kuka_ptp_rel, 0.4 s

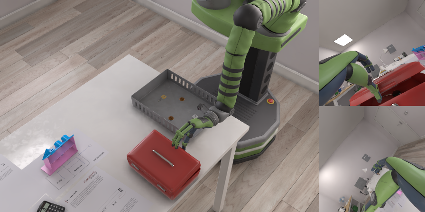R joints -18 6 -2 131 19 -44 54, 653 -122 582, 75 66 -7, 66 -75 1, 118, tips 15 -28 141, 23 110 144, 6 110 144. L joints -6 71 -27 95 -6 -76 7, 828 254 113, 81 -5 -59, -59 4 -81, 70, tips 15 2 144, 23 -82 144, 6 -83 144. Torso joints 525. Camera 1570 832 1345, -50 -46 -73, -67 74 -1

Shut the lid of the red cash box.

L: PTP_REL {A1 1.03, A2 2.11, A3 0.40, A4 -1.83, A5 -0.04, A6 0.73, A7 0.07}
L: GRIP(66.7)
L: SET_thumb({thumb_x 0.0, thumb_y -0.9, thumb_z -0.6})
